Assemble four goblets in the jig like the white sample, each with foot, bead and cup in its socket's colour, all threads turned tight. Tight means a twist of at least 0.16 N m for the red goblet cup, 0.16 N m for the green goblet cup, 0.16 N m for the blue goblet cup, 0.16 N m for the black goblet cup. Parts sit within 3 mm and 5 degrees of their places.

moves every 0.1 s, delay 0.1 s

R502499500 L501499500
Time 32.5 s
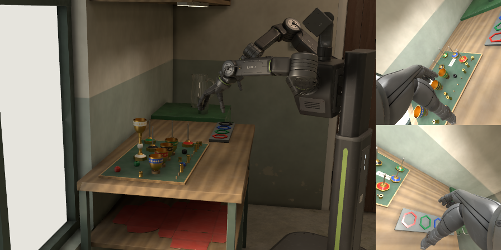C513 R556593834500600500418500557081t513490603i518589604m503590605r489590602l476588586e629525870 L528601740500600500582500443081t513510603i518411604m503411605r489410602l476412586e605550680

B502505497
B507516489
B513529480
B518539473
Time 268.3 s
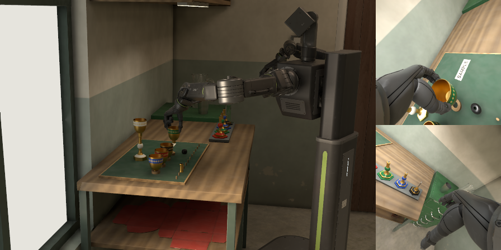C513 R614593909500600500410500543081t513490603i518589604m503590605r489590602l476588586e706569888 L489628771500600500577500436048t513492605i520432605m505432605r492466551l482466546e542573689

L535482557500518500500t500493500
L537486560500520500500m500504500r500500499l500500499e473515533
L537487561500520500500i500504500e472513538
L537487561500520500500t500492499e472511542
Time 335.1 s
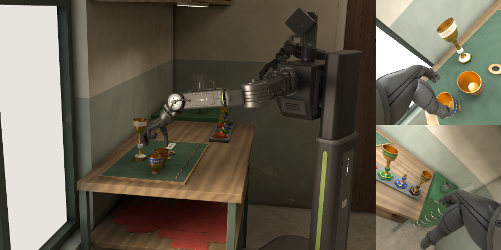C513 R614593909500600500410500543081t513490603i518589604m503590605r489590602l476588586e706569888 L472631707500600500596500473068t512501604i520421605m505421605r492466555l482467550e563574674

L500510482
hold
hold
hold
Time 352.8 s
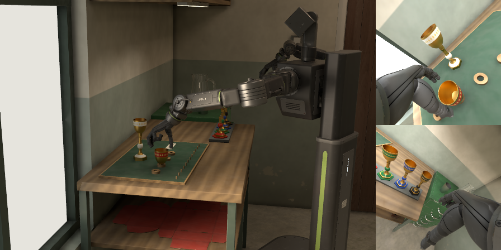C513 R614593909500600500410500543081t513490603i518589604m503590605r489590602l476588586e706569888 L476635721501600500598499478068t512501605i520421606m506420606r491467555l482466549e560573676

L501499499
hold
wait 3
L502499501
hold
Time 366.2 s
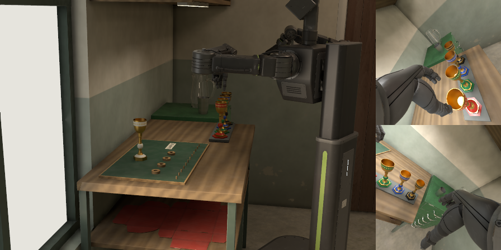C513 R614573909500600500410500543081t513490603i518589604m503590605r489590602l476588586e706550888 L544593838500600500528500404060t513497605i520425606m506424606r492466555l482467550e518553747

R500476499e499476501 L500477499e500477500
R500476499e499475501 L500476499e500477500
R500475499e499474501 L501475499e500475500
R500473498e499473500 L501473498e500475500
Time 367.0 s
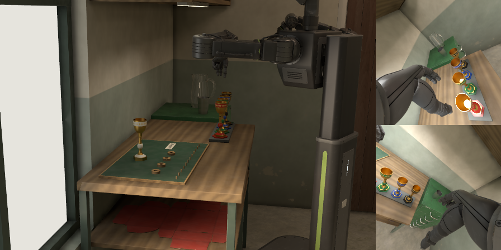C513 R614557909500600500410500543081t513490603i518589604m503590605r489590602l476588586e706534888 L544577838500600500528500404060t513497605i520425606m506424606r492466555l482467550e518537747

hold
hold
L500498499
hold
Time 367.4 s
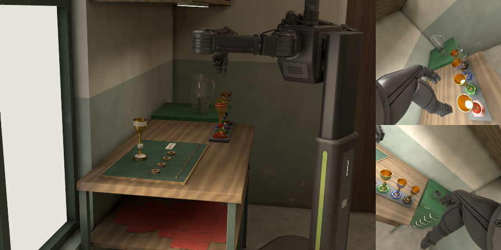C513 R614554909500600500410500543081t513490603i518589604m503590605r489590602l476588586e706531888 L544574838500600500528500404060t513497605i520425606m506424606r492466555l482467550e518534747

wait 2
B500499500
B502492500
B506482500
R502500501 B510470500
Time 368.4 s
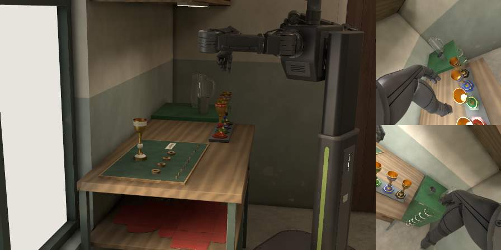C513 R621554928500600500410500543081t513490603i518589604m503590605r489590602l476588586e713531904 L551574858500600500528500404060t513497605i520425606m506424606r492466555l482467550e525533764

B519439499
B519441499
B518446500
B516452500
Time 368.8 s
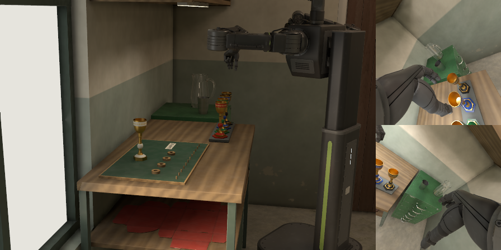C513 R632554952500600500410500543081t513490603i518589604m503590605r489590602l476588586e723531928 L562574882500600500528500404060t513497605i520425606m506424606r492466555l482467550e535533787

B513461499
B510471499
B506483500
hold
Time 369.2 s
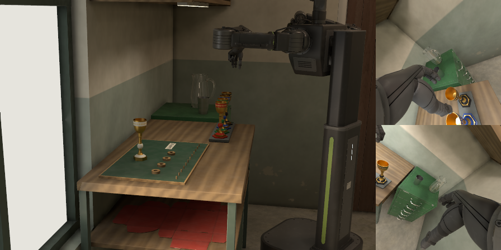C513 R638554967500600499410500544081t513490603i518589604m503590605r489590602l476588586e730530944 L568574897500600500528500404060t513497605i520425606m506424606r492466555l482467550e541533803

hold
hold
hold
hold
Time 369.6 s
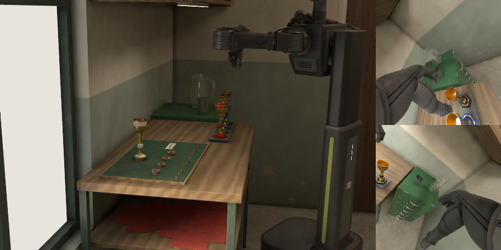C513 R638554966500600500410500543081t513490603i518589604m503590605r489590602l476588586e730530946 L567574896500600500528500404060t513497605i520425606m506424606r492466555l482467550e542533805

hold
L501499499
hold
hold
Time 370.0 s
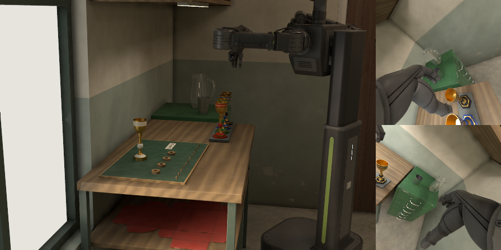C513 R638554967500600500410500544081t513490603i518589604m503590605r489590602l476588586e731531946 L568574897500600500528500404060t513497605i520425606m506424606r492466555l482467550e542533805

hold
hold
hold
L497502491500497500500t500505500i500495500m500495500
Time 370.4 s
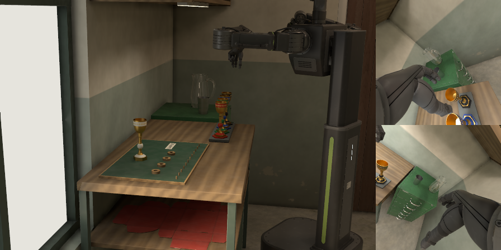C513 R638554967500600500410500543081t513490603i518589604m503590605r489590602l476588586e731531946 L568574897500600500528500404060t513497605i520425606m506424606r492466555l482467550e542533805

L493505481499493499500
L487510467497484498500
L483514457495475497500e502492472
L479518447493467496500t500501500e503483466
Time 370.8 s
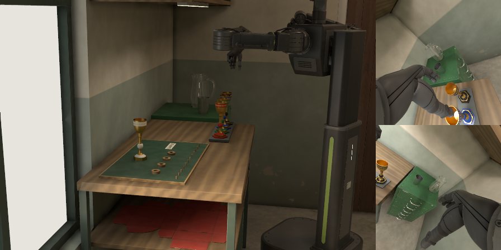C513 R638554967500600500410500543081t513490603i518589604m503590605r489590602l476588586e731531946 L565576891501600498537498407069t513501605i520420606m506420606r492466555l482467550e542534801

L476520441492461495500e505476463
L474521437492458494500e508475463
L474522435492457493500e510477463
L473522434493457492500e512482461
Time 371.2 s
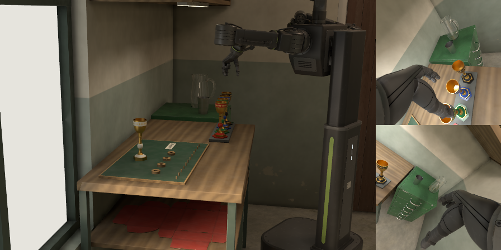C513 R638554967500600500410500543081t513490603i518589604m503590605r489590602l476588586e731531946 L558583873509599493571489430070t513502605i520420606m506419606r492466555l482467550e543528790

L473522433494457492500e514487461
L474522435495457491500e514498457
L475522438496459491500e515508458
L478522445497462492500
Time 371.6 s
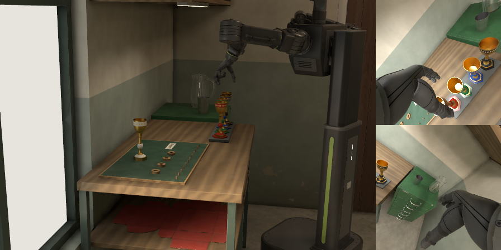C513 R638554967500600500410500543081t513490603i518589604m503590605r489590602l476588586e731531946 L549590853522597494593478470070t513502605i520420606m506419606r492466555l482467550e547524776

L482524455498466493500
L488532469499468493500
L494540482500471493500t500498500i500502500m500502500
L497544491500477495500t500497500i500501500m500501500
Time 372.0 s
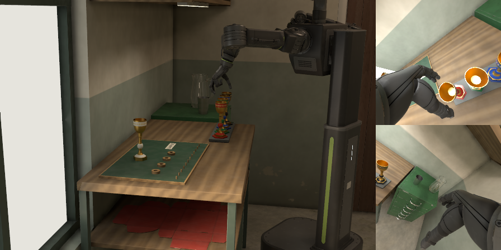C513 R638554967500600500410500543081t513490603i518589604m503590605r489590602l476588586e731530946 L544598839531595503595469506070t513502605i520420606m506419606r492466555l482467550e551529766

L499543496500486497500t500487501i500505501m500506500r500500498l500500499
L500536498t500497500i500503500m500504500r499500500l500500501
Re500500500 L501527498t500498500i500508500m500505500l500500501e495504511
L501516498t500500499i500506499m500505500r500500501
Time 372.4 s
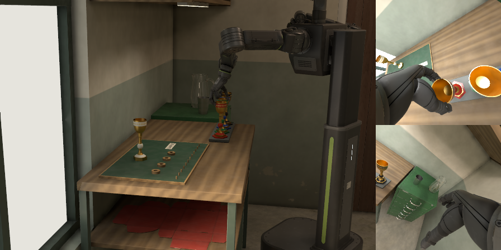C513 R638554967500600500410500544081t513490603i518589604m503590605r489590602l476588586e731530946 L544611838534594508591465521058t513495605i520425606m506424606r491466555l482467550e549533769

Li500502499m500505499
Lt500498500i500496500m500503500
Lt500494500i500503500m500503500l500500499
Lt501482499i499511500m500509499r500500498l501500498
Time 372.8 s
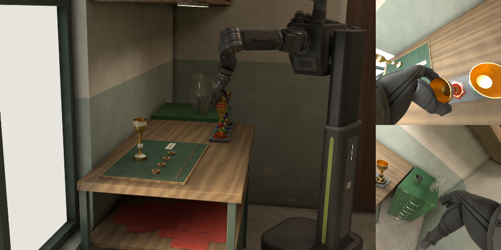C513 R638554967500600500410500543081t513490603i518589604m503590605r489590602l476588586e731530946 L544614838533594508591466521055t513494605i520426605m505428605r492466555l482467551e549533770

Lt502471495i499517498m499515497
L501500500t502474496i499514499m499514497r500500497l501500498
L501500500500503500500t501482498i499510499m500509498l501500498
L501500501500524500500t501488499i499507500m500506499r500500498
L502500501500548499500t501492500i499505500m501504500r500500498l500500498e507508484
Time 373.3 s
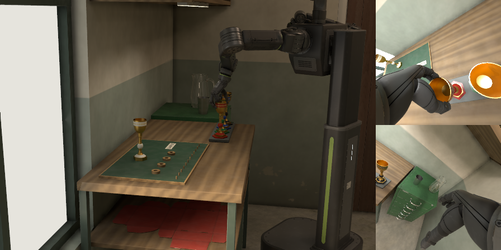C513 R638554967500600500410500543081t513490603i518589604m503590605r489590602l476588586e731530946 L544614838533594508592466521049t513491605i520430605m505430605r492466553l483467548e549533771

L502500501500567499500t500494500i500504500m501503500r500500498l500500498
L502500501500576500500t499495500r500500498l500500498
L502500501501579500500t500491499i500505499m500505499r500500498l500500498
L502500501501580500500t500488499i499507500m500506499r500499498l500499498e507506488
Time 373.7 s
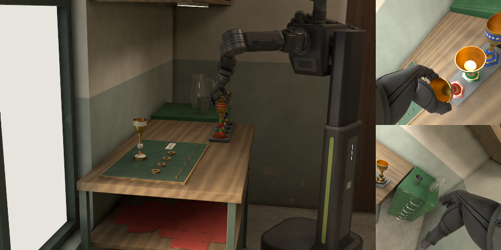C513 R638554967500600500410500543081t513490603i518589604m503590605r489590602l476588586e731530946 L544614838534594491591465476051t513493605i520429606m505429605r492467551l482467546e551535765

L502500500501580500500t500487499
L502500500501580500500t499490499i500506500r500499499
L502500499501580500500t499492500i500505500m500505500l500499499
L503500499500581500500r499499499
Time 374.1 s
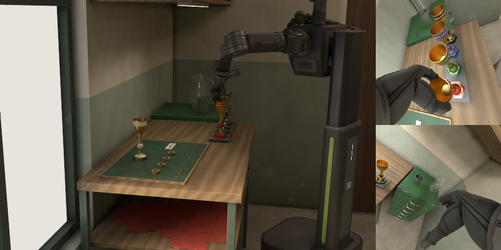C513 R638554967500600500410500543081t513490603i518589604m503590605r489590602l476588586e730531946 L544614838511594467530465411050t513492605i520429605m505429605r492466548l482466544e553536763

L503500499500581500500t500493500i500504500m500504500
L502500498500581500500e489497521
L502500498500581499500t500491499i499505499m501505499r500499499
L501500497500581499500t499490499
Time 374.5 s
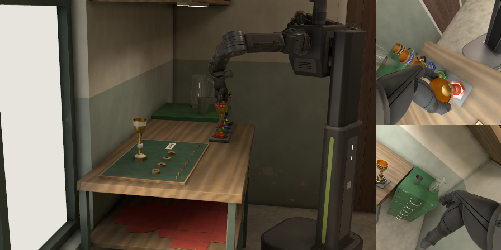C513 R638554967500600500410500544081t513490603i518589604m503590605r489590602l476588586e730531946 L544614838485594469460465415051t513493605i520429605m505429605r491465547l482465543e551536767

L501500497500581500500e490498525
L501500497500580500500t499492500m500504500e490496526
L500500497500580500500t500494500i500504501m500503500e491492524
L500500497500577500500t500496500i500503500m500502500
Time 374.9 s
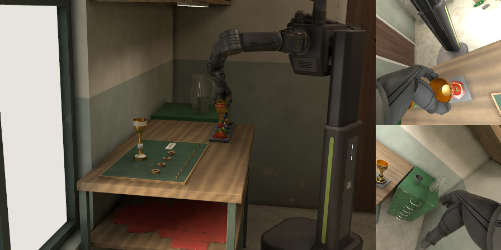C513 R638554967500600500410500544081t513490603i518589604m503590605r489590602l476588586e731530946 L543614838466594496407466488051t513492604i519429605m505429605r491464547l482465543e547535773

L500499498500558500500t500498500i500501500m500501500
L500500499499531500500t500500499i500500499m501500500
L500500500499491500500t500501500i500499500m500499500
L501500500500457501500t500502500i500498500m500498500e503500493
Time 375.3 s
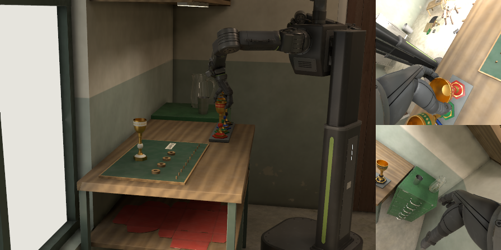C513 R638554967500600500410500544081t513490603i518589604m503590605r489590602l476588586e731531946 L543614838472594519420466550052t513493604i520428605m505429605r491464547l482465543e546534778

L501499501500433501500t500502500i500497500m500497500
L501499501500423500500t500505500i500494500m500494500r500501501l500500501
L500499502500420500500m500495500l501502502e508502480
L500500502501420500500i500497500m500497500r500501505l500501504
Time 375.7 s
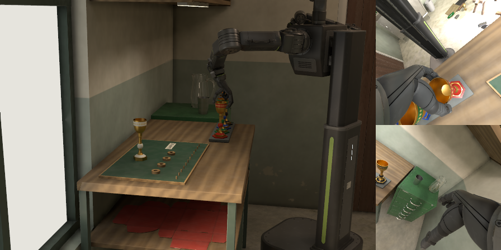C513 R638554967500600500410500543081t513490603i518589604m503590605r489590602l476588586e730531946 L543614838465594500406465500059t513496604i520424605m505425605r492464547l482465543e547534775

L500500502501419500500r500501504l500501503
L500500501501419500500e512502478
L499499501501419500500i500501500r500501503l500500503
L498499500501419500500
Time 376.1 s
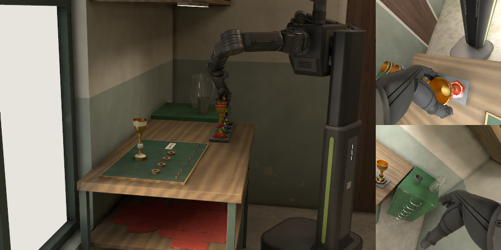C513 R638554967500600500410500543081t513490603i518589604m503590605r489590602l476588586e731531946 L543615838475594475433465435065t513499604i520422605m505422605r492466551l482467546e550535768

L498499500502419500500r500501502
L499499500502419500500r500500502l501500501e505502490
L499499499501419501500
L499499499501419501500
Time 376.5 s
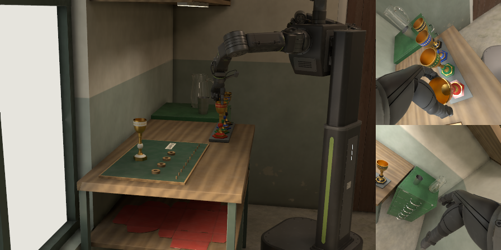C513 R638554967500600500410500543081t513490603i518589604m503590605r489590602l476588586e731530946 L544615838507594465519465408065t513500604i520422605m505422605r492467554l482467549e552536763

L499500499501419501500l500500501
L499500499501419501500t500496500i500505500m500503500e492501513
L499499498501419501500t500494500i500507500m500505500
L499499497500423501500t500494500i500506500m500505500
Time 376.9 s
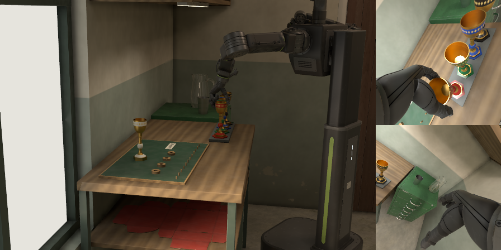C513 R638554967500600500410500544081t513490603i518589604m503590605r489590602l476588586e730530946 L544615838531594484583465456063t513499604i520424605m505423605r492467555l482467550e552537764

L500499497500444501500t500495500m500505500
L501499498500468500500i500502500m500501500
L501500499499487500500t501489500i500506500m500504499r500499498l500500498
Lt502482499i499510500m500507499r500500497
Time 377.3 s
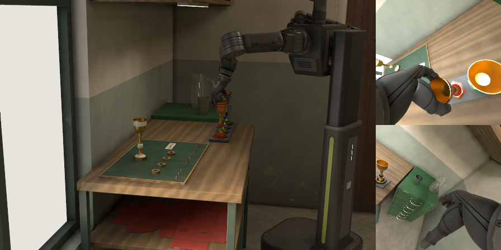C513 R638554967500600500410500543081t513490603i518589604m503590605r489590602l476588586e730530946 L544614838533594507592466518053t512494604i520428605m505428605r492467555l482467550e550537768

Ll501500498
Li499511499m500507499r500500498l501499498
Lt502488499i499509500m500506500r500500498
Lt502490499i499508500m500505500r500500498l500500498
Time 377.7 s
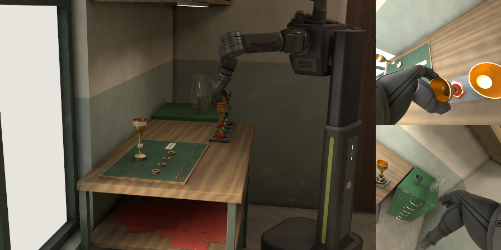C513 R638554967500600500410500543081t513490603i518589604m503590605r489590602l476588586e730530946 L544614838533594508592466522050t512491605i520429605m505429605r492466552l482466547e549537769

Lt502491500i499507500m500504500r500500498l500500498
Lt502492500i499506500m500503500r500500498
L502500500r500499498l500500498
Ll500499498
Lt502490499
Li499507499m500504499r500499499
hold
Lt502491500
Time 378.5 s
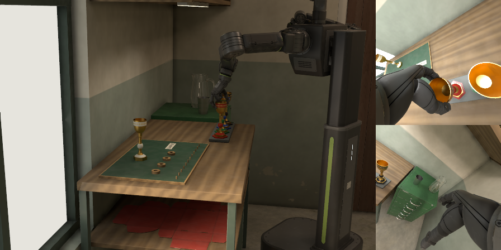C513 R638554967500600500410500543081t513490603i518589604m503590605r489590602l476588586e730530946 L544614838533594507592466522051t512492604i520429605m505429605r492465548l482465543e549537769

L501500500501513499500t502493500i499505500m500502500
L501500501501536499500t502494500l500500501e504497491
L501500501500559500500m500501500r500500501
L501500501500572500500t500493500m500502500l500501501
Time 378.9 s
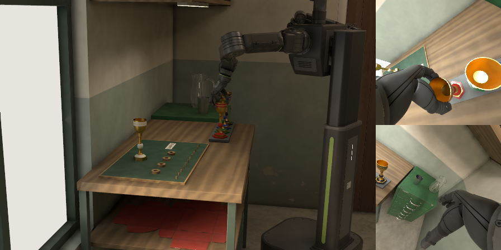C513 R638554967500600500410500543081t513490603i518589604m503590605r489590602l476588586e730531946 L544614839534594504593466510051t514492604i520429605m505429605r492465548l482465544e550537768

L502500501500578500500t499492500i500506500
L502500500500580500500m501503500e506497489
L503500500501580500500i500507500
L502500500501580500500t500491500r499500499l500499499
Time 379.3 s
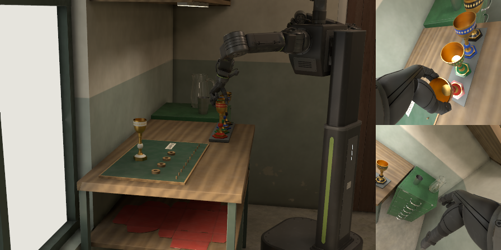C513 R638554967500600500410500543081t513490603i518589604m503590605r489590602l476588586e730530946 L544614838527594477572465440051t513492605i520429605m505429605r492465549l482466545e552536764

L502500500501580500500i499507500r499499499
L502500499501580500500t500490499
L502500499500581500500m500504500r500499499
L503501498500581500500t500489499i499508500
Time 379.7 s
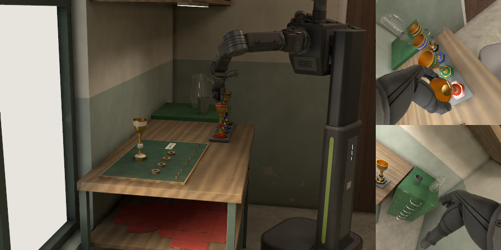C513 R638554967500600500410500544081t513490603i518589604m503590605r489590602l476588586e731530946 L544614838496594466489465407051t513492605i520429605m505429605r491464548l481465544e552536764

L503500498500581500500i499507500l500500499
L502500498500581500500t500491500
L502500497500581500500t500492500i500506500m501503500l501500500e488499524
L501500497500581500500t499493500m501502500
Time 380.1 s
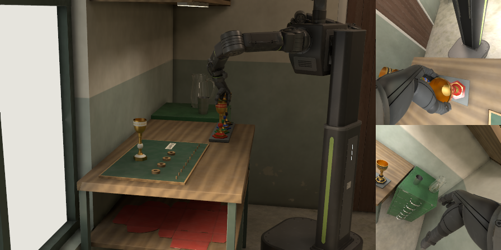C513 R638554967500600500410500544081t513490603i518589604m503590605r489590602l476588586e731530946 L544614838471594482421466449051t513492605i519429605m505429605r491464547l481465543e549536769

Re499501501 L500500497500581500500t499492500r500501501e490493525
L500500497499580500500t500490499m500503499
L499500497499568500500t500495500i500503500m500501500r500500499
L500500498499546500500t501500500i499500500m500500501r500499499
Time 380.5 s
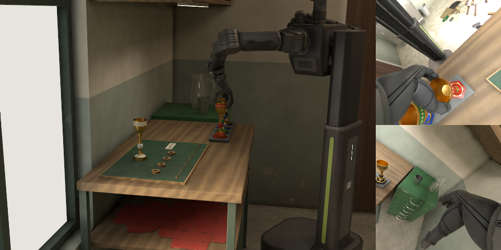C513 R638554967500600500410500543081t513490603i518589604m503590605r489590602l476588586e731530946 L544615838468594511410466528051t513492605i520429605m505429605r491465548l482465543e546535776

L500500499500511501500t500501500i500499500m500499500
Re499499500 L501500500500473501500t500502500i500498500m500498500e501499497
L500500501500444501500t499502500i500498500m500498500
L500500501500428500500t500503500i500497500m500497500
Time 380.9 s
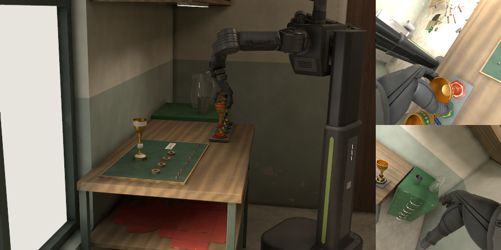C513 R638554967500600500410500543081t513490603i518589604m503590605r489590602l476588586e731531946 L543615838468594514414466537055t513495605i520427605m505427606r492464547l482465543e546534778

L500500501500421500500t500504500i500495500m500495500r500502502l500501501e507502480
L500499502500420500500r500501502l500500503
L500499501501419500500r500502505l500501503
L500499501501419500500r500500504l501502503
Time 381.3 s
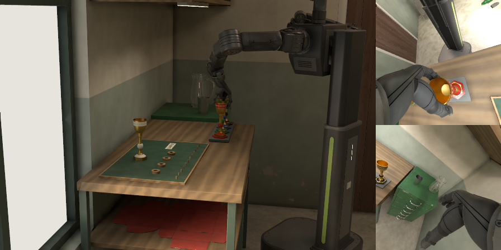C513 R638554967500600500410500543081t513490603i518589604m503590605r489590602l476588586e731530946 L543615838469594484415465460064t513498605i520422605m505422606r492465549l482466545e548535773

L500499501501419500500r500500502l501502503e510501478
L499499501501419500500r500500502l500501503
L499499501502419500500
L498500500502419500500r500500502
